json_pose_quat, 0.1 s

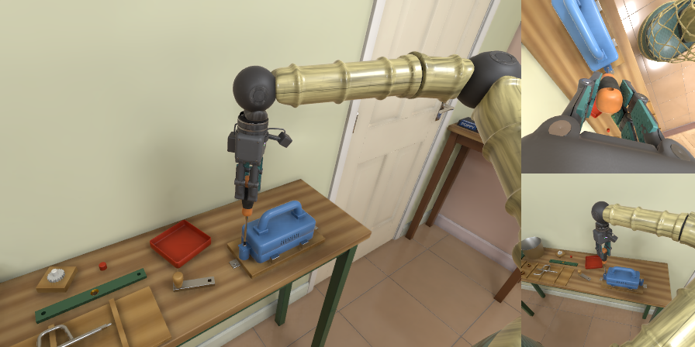R 657 -156 1103, 0 2 -100, -69 72 1, 33. Base. Camera 191 196 1514, 65 -54 -53, -60 -80 7
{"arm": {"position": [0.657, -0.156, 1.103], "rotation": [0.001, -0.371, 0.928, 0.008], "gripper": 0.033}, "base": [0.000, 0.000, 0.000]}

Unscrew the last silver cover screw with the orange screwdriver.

{"arm": {"position": [0.657, -0.156, 1.104], "rotation": [0.001, -0.372, 0.928, 0.008], "gripper": 0.000}}
